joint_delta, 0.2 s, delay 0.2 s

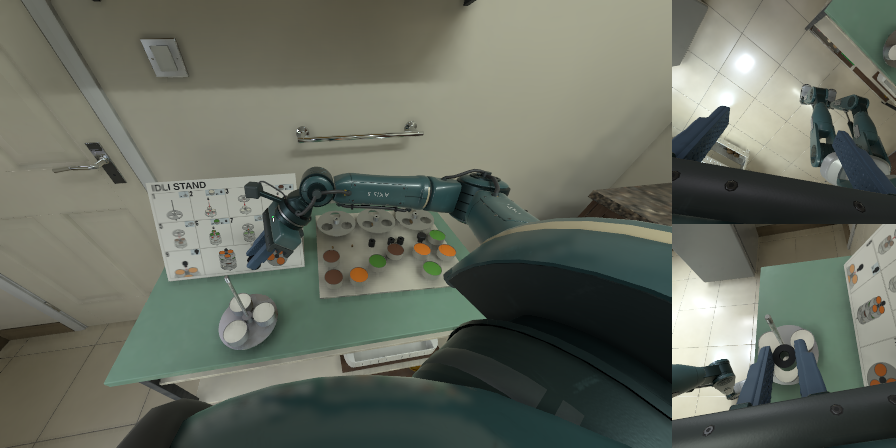R joints 64 52 -69 114 -91 53 -20, 453 -78 230, 20 68 -71, 96 -28 0, 23. L joints 22 135 0 107 138 -99 12, 277 401 502, 0 0 -100, 0 -100 0, 110. Torso joints 421. Base. Head -34 41. Camera 99 -47 597, 62 -42 -66, -56 -83 0

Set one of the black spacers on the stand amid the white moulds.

R517471499515480514545477 B500500500 E500500
